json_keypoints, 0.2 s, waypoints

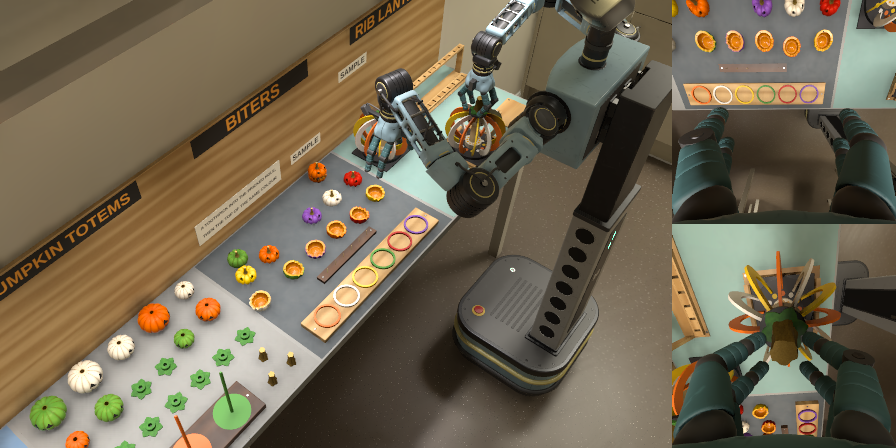R 360 -24 187, 0 0 -100, -100 6 0, 36, tips 19 -26 131, 19 27 131, -19 26 131, -19 -26 131. L 338 458 339, 0 0 -100, 0 -100 0, 112, tips 19 66 131, 19 -66 131, -19 -66 131, -19 66 131. Base. Camera -385 1499 1514, 44 -50 -75, -76 -64 -2
{"right": {"points": [360.4, -23.1, 307.0, 388.5, -25.2, 187.0, 332.2, -21.8, 187.1], "thumb": [18.8, -25.8, 130.8], "index": [18.6, 26.8, 131.4], "middle": [-18.6, 25.7, 130.8], "ring": [-18.6, -25.6, 131.1]}, "left": {"points": [337.9, 458.7, 459.2, 338.2, 392.4, 339.5, 338.3, 524.1, 339.0], "thumb": [18.6, 66.1, 131.1], "index": [18.6, -66.1, 131.0], "middle": [-18.6, -66.1, 131.0], "ring": [-18.6, 66.1, 131.1]}, "base": [0.0, 0.0, 0.000]}

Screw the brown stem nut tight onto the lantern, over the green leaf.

{"right": {"points": [343.2, -32.6, 307.9, 357.2, -8.6, 187.9, 328.7, -57.1, 188.0], "thumb": [18.3, -26.6, 130.7], "index": [18.6, 26.5, 131.3], "middle": [-18.6, 25.7, 130.7], "ring": [-18.6, -25.1, 131.0]}, "left": {"points": [337.8, 459.0, 459.1, 338.1, 392.8, 339.3, 338.2, 524.5, 338.9]}, "base": [-0.2, 0.6, 0.001]}
